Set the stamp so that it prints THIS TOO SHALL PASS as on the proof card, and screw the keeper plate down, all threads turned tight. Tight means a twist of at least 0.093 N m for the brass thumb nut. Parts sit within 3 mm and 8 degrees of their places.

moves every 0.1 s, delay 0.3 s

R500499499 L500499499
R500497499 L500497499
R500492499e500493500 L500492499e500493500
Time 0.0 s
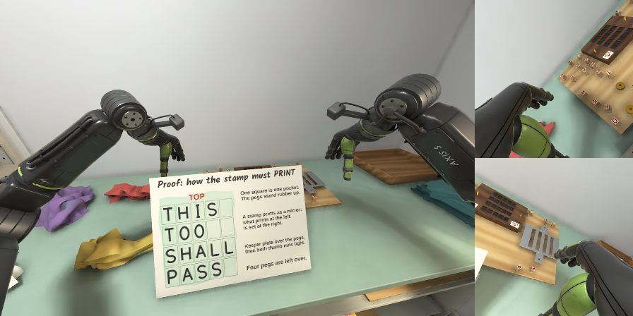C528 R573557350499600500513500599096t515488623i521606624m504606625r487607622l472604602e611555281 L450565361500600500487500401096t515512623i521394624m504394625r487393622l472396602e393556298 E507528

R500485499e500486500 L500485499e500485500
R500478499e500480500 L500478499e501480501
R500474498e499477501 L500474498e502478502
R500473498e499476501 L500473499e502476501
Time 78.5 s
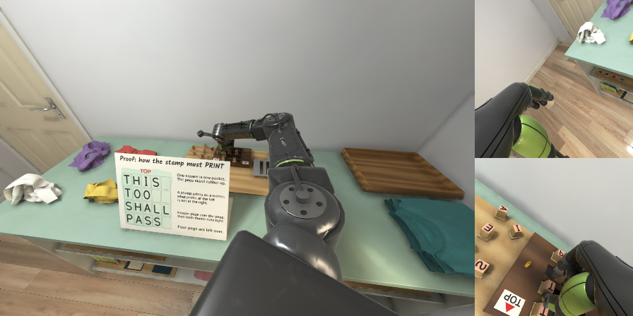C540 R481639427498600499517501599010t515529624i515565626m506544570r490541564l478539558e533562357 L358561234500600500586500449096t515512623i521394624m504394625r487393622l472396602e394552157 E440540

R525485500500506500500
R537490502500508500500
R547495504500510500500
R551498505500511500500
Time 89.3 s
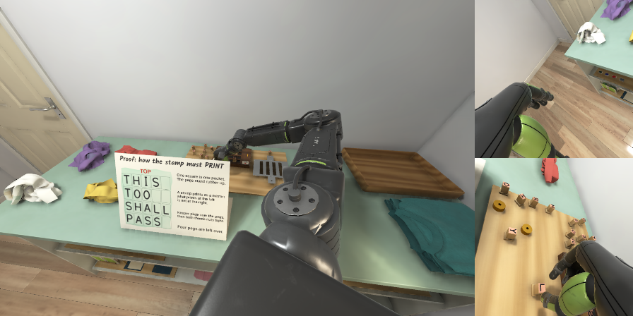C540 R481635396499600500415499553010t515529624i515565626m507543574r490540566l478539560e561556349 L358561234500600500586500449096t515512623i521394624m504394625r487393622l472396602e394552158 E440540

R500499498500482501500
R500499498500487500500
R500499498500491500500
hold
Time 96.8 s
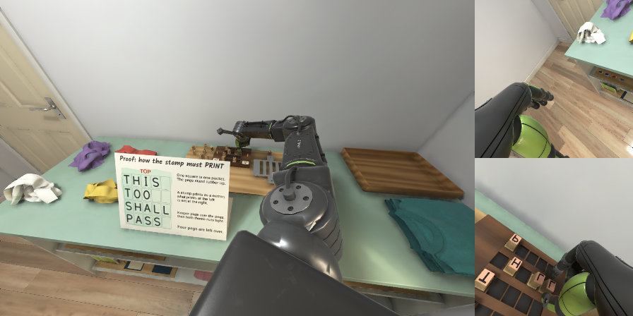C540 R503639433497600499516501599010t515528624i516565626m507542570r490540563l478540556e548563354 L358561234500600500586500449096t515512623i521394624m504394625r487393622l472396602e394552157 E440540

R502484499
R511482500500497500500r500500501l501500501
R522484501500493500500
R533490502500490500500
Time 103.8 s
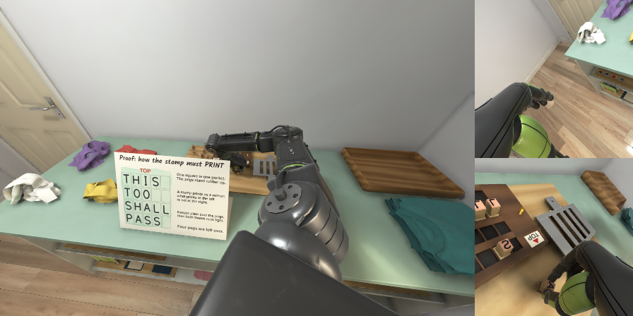C540 R500642394498600500597502525003t515533624i516557625m506545563r490542556l478542551e541572354 L358560234500600500586500449096t515512623i521394624m504394625r487393622l472396602e394551157 E440540

Rt500499500i500501500r500499500
Rt500497500i500503500r500499500
Rt500495500i500504500
hold
Rt500499500i499504500m500499503r500499502l500499502
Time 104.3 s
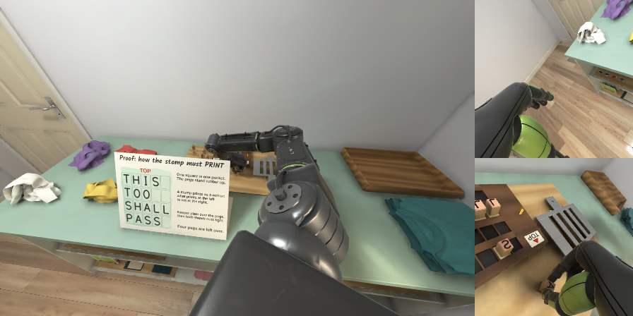C540 R500642394498600500597502525004t515532624i516558626m506545563r490543556l478542551e541571354 L358560234500600500586500449096t515512623i521394624m504394625r487393622l472396602e394552158 E440540

Ri499503500m500500504r500499504l500499503
Rm500497506l501498506
R501492499i500501500m500499506r500499506l501499504
R501483499m500500504l500500502
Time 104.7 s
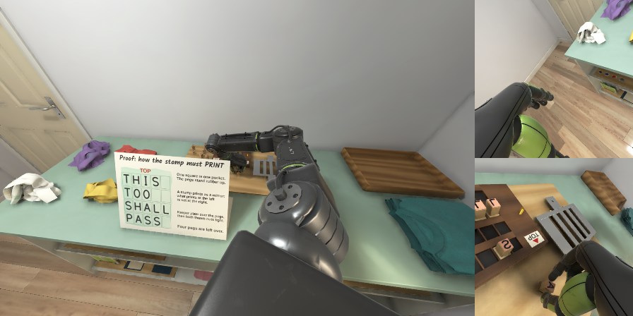C540 R500642394498600500597502525010t515528624i516562626m506545563r490542556l478542551e541571354 L358560234500600500586500449096t515512623i521394624m504394625r487393622l472396602e394552158 E440540

R500481499500494500500m500501504r500500504l500500502
R499485499500485500500m500501503r500500502
R500491499500478500500r500500502
R501496499500475500500m500500502l501500501
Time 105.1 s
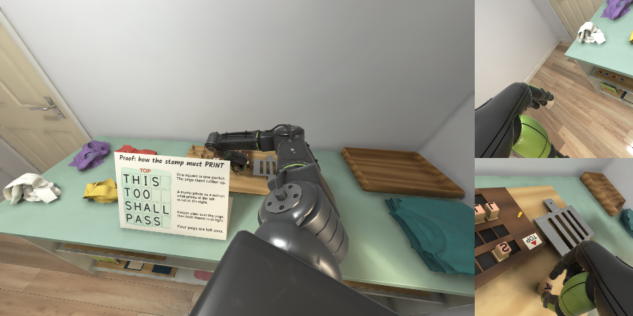C540 R501638394498600500597502526010t515529624i515565626m506543571r490540563l478540556e543569354 L358560234500600500586500449096t515512623i521394624m504394625r487393622l472396602e394552157 E440540

R501498499501473500500
R500499498501472500500l500500501
R500499498500472500500
R500498499500473500500l500499501
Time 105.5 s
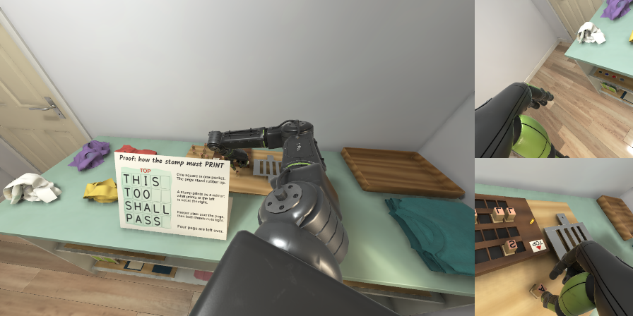C540 R500635394498600499585502552010t515529624i515565626m507543573r490540566l478540558e548566354 L358560234500600500586500449096t515512623i521394624m504394625r487393622l472396602e394552158 E440540

R500498499500473500500
R500499499500472500500
R501499499500472500500
R501498498500473501500
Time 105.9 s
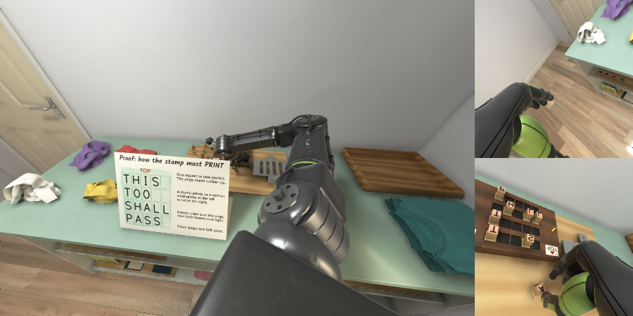C540 R500635394498600499551501586010t515529624i515565626m507543574r490540566l478539559e557558351 L358560234500600500586500449096t515512623i521394624m504394625r487393622l472396602e394552158 E440540

R501498498501474501500
R500499498501475500500
R500499499500478500500e511492493
R500498499500482501500
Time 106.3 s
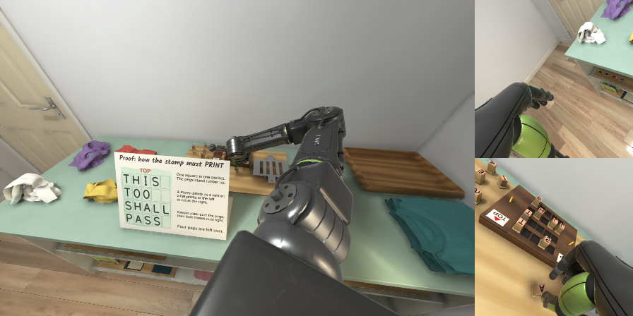C540 R500635394499600499511501599010t515529624i515565626m507543574r490540566l478539559e564551347 L358560234500600500586500449096t515512623i521394624m504394625r487393622l472396602e394552158 E440540

R501498499500487501500
R501500499500490500500
hold
R501499499500499500500
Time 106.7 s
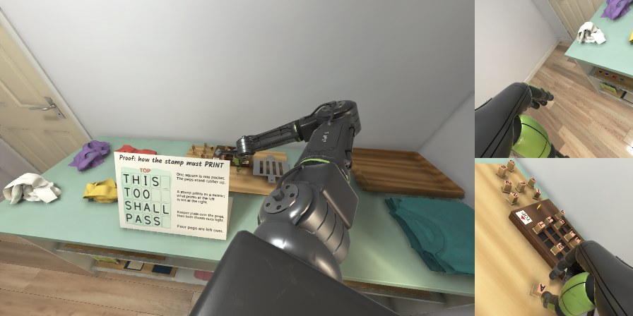C540 R500635394498600500482500598010t515529624i515565626m507543574r490540566l478539559e567548345 L358560235500600500586500449096t515512623i521394624m504394625r487393622l472396602e394551158 E440540

hold
hold
R500503498500500501500t500498501i500502500
R499507498
